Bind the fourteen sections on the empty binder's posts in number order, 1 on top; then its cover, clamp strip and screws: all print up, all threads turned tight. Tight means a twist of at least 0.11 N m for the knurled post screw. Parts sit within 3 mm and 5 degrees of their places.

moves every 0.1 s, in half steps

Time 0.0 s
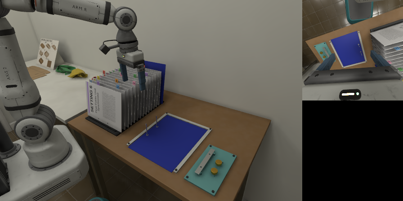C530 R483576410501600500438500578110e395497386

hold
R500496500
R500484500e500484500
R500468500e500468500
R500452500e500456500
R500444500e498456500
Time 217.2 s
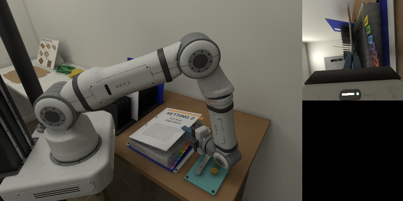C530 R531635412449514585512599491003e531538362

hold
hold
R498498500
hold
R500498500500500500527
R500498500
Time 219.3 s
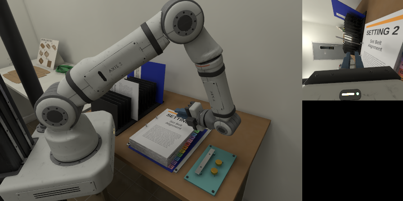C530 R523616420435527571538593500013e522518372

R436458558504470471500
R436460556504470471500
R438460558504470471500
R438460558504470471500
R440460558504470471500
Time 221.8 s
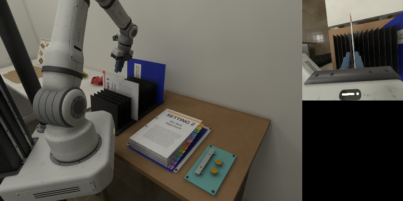C530 R451592493461592507562521576013e452485417

hold
R500518498
R497536496
R495550493
R493550493
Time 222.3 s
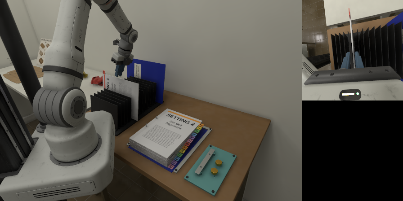C530 R451599492460592507562521576013e452486419

R495546491500500498500
R495540493
R497524496
hold
hold
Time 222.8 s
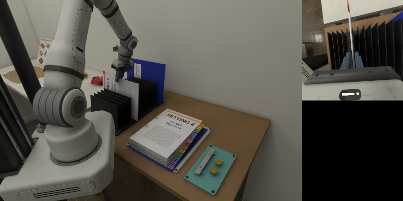C530 R450606491461592507562521576013e453489422

R500500498500500500486
hold
R500500500
hold
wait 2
R504474499
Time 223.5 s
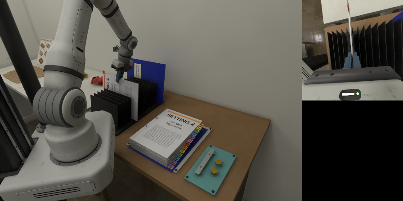C530 R450606491461592507562521576003e453489422

R512448498
R529420491
R548412481
R569422463
R583444445
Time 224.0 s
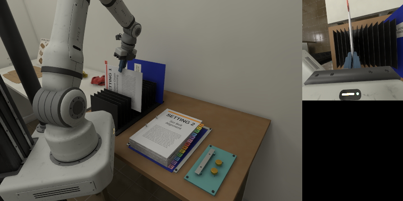C530 R459589487461592507562520576003e454482412

R591468431
R594480429
R596486426500500500500
R594486427
R594488427
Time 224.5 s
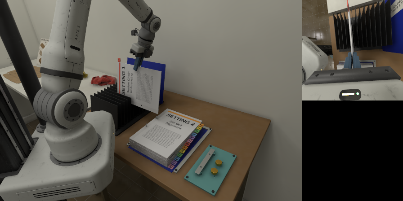C530 R482583470461592507562520576003e461479401

R594488427
R596488428
R596486426
R596486426
R592490429500502502500
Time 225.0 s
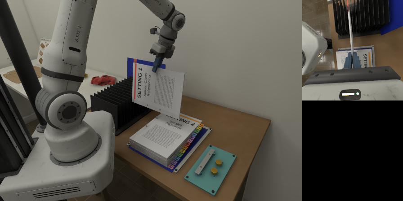C530 R505580451461592507562520576003e469478394

R579496433500510510500
R562504440497518519500
R537510454496524525500
R519514465496528527500
R508516472496530529500
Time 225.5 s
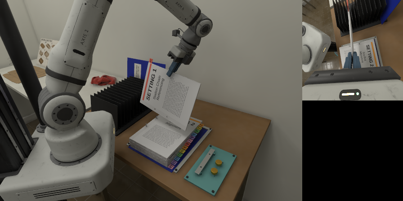C530 R519581437449585513569532565003e481483390

R506518473496530529500
R508520472496528529500
R508520472496528529500
R508522472496530529500
R510524474496530529500
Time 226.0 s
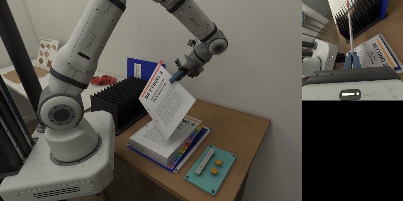C530 R521587431434570526573551546003e492489387

R510526474496530529500
R512528474497528531500
R512530474496528529500
R512530474496528529500
R510532474496530529500
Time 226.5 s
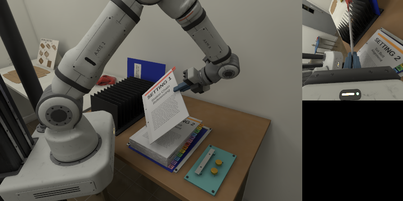C530 R524594424427554542566570526003e503497382

R512534474497530531500
R514538474497530531500
R514540474496528529500
R512542474496528529500
R514542474496528529500
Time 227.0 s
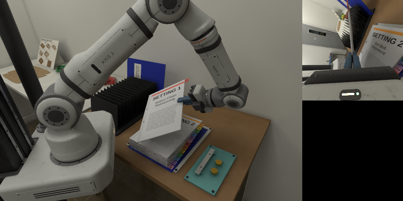C530 R527604418429536560551586509003e514508375

R516544475497530531500
R516546475497530531500
R514548476496530529500
R513550478496528529500
R506554487498528529500
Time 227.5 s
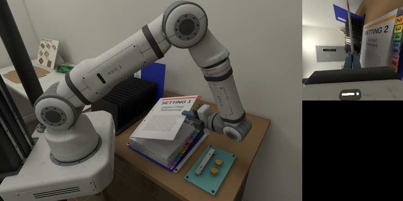C530 R531616411439521577528596496003e524521365

R501556496498526527500
R494552503497520521500
R493540505498514516500
R495522505
R498508502501504504500
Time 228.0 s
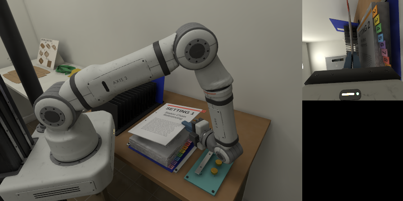C530 R531627411450513585511599491003e529532362

hold
hold
hold
R500506498502498500500
R502516500
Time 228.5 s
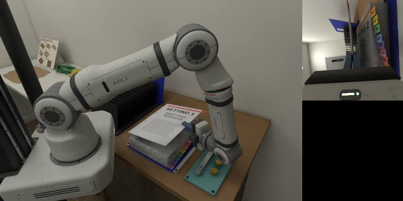C530 R531629411450514585512599491003e529533362

R502520500
R500518500
R498522500
R498526500
R500518500
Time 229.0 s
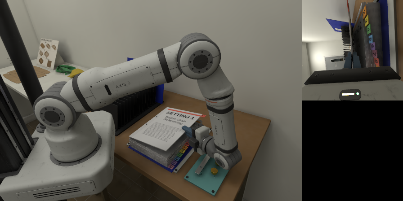C530 R531635412449513585512599491003e531538362

hold
hold
R500498500
hold
R500500500500500500522
hold
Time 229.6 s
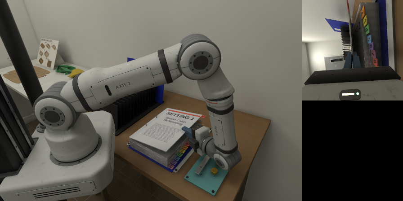C530 R531635412449514585512599491004e531539362

hold
hold
R500498500
hold
R507498493
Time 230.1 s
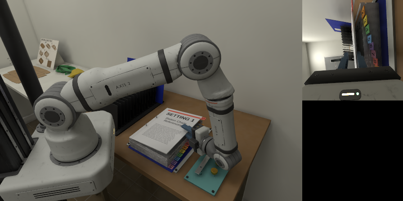C530 R531635412449514585512599491025e531539362

R522498482
R536492472
R540480468
R526458484501496496500
R504432516503490491500
